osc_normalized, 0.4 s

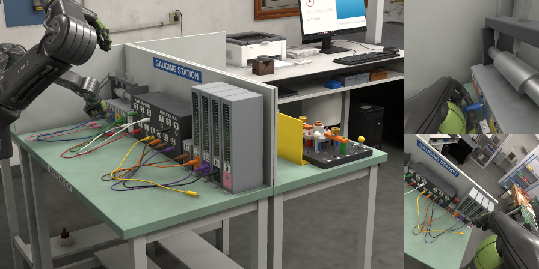R 301 -166 441, 0 0 -100, 100 0 0, 96, tips 15 -12 123, 21 106 124, 4 106 125, -13 107 122, -28 104 102. L 615 487 36, 48 3 -87, 2 -100 -2, 1, tips 17 -35 106, 18 -58 108, 7 -45 63, -10 -43 56, -22 -42 51. Base. Camera -247 -1670 710, 49 81 -31, 85 -52 -3

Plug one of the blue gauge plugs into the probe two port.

[-0.004, 0.002, 0.001, 0.000, 0.000, 0.000, -1.00, 0.000, 0.000, 0.000, 0.000, 0.000, 0.000, 0.000, 0.000, 0.000, 0.000, 0.000, 0.000, 0.000, 0.000, 0.000, 0.036, -0.027, 0.008, 0.000, 0.000, 0.000, 1.00, 0.011, -0.036, -0.029, 0.012, 0.036, -0.032, 0.000, 0.000, 0.000, 0.000, 0.000, 0.000, 0.000, 0.000, 0.000, 0.000, 0.000, 0.000]
